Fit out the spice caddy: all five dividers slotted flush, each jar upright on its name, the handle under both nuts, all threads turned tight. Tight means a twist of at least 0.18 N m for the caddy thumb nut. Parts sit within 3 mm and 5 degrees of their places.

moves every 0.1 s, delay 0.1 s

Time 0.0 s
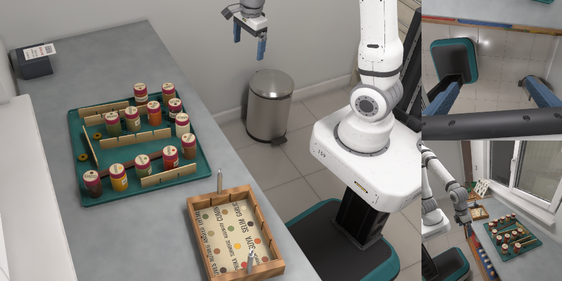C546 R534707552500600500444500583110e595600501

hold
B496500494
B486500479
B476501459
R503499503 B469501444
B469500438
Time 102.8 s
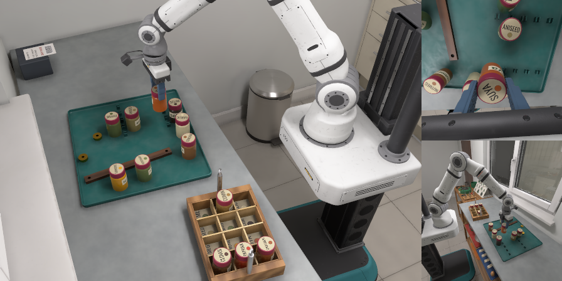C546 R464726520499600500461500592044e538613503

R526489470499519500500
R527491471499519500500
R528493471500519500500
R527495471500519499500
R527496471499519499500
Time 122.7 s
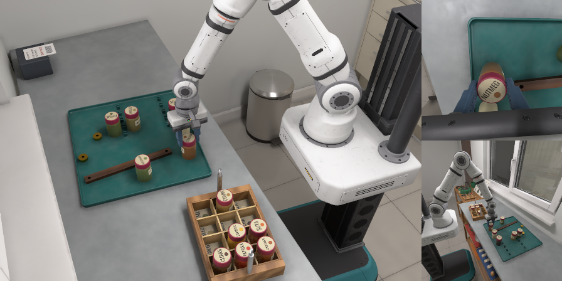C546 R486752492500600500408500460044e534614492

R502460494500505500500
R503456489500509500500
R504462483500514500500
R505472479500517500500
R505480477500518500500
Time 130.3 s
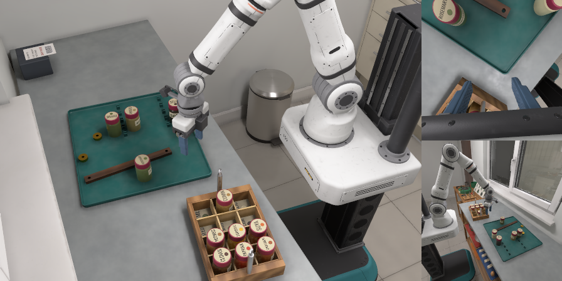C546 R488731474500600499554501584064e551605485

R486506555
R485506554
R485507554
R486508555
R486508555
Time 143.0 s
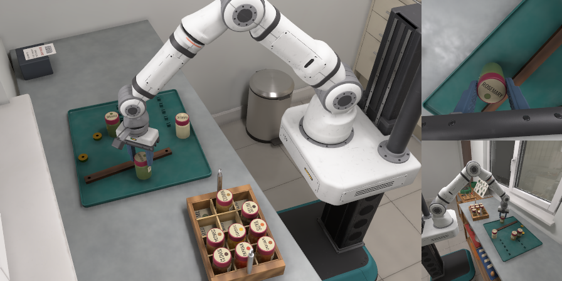C546 R452747469500600499407501536044e521627480

R532469477501503500500
R537478472500504500500
R540484470500504499500
R542487469500504499500
R542490469500503500500
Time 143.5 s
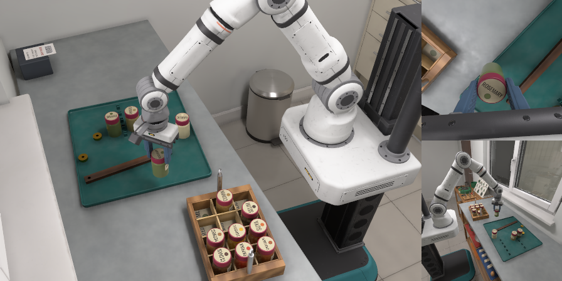C546 R469733456500600500409500541044e537614476

R542491469499503500500
R543492468499504499500
R543493468500504499500
R543495468500504499500
R542496468500504500500
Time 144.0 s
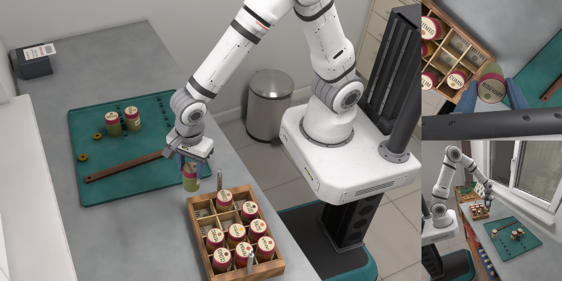C546 R494728437500600500412500548044e556606470

R542497469499504500500
R540499470499503499500
R532501476500502499500
R522504484500502499500
R510503492
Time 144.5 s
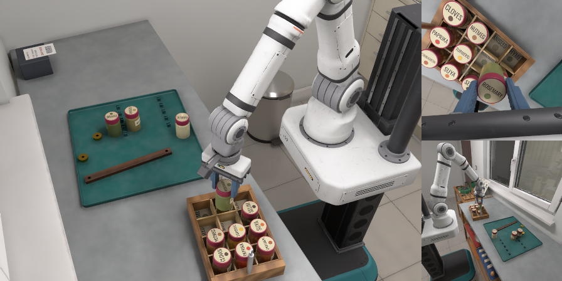C546 R514727422500600500415500553044e564604466

hold
hold
R500509499
R500519499
R500527500
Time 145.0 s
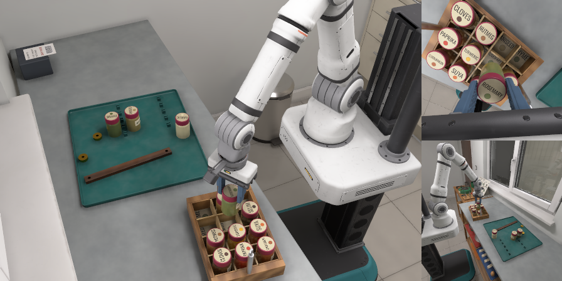C546 R516729421501600500416501553044e563604465

R500529500
R500530500
R500529500
R500524500
R500518500
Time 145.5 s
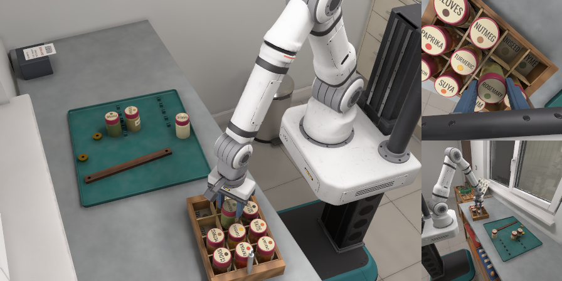C546 R515746421501600500416501554044e553611456

R501513500
R501509500500500500511
R500504501
hold
hold
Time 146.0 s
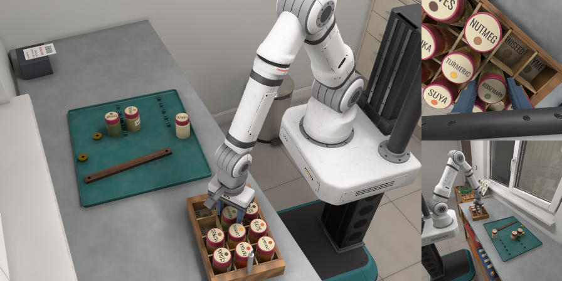C546 R515752421500600500416501554055e551614453

hold
hold
R500487500
R498475501
R488470511
R475472521500501500500
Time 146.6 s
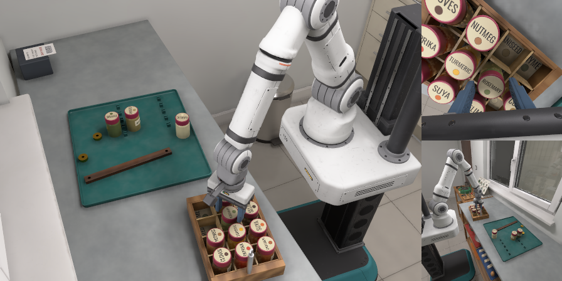C546 R515745421500600500415500553055e555610459

R466480529
R463488534500501500500
R462494537
R462497539501501501509
R464498541501502501500
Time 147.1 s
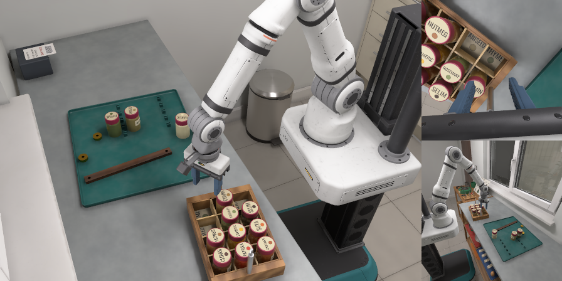C546 R498737437501600499416501555055e551608468

R466498541
R466499542500501500500
R467501543500501500500
R468501544
R469501544501501501500
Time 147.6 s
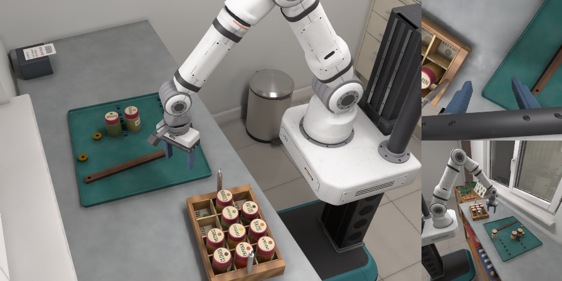C546 R479736459501600499418501557064e542611477

R470501544501502500500
R470502544
R470502545501501501500
R471502546501501501500
R471502545
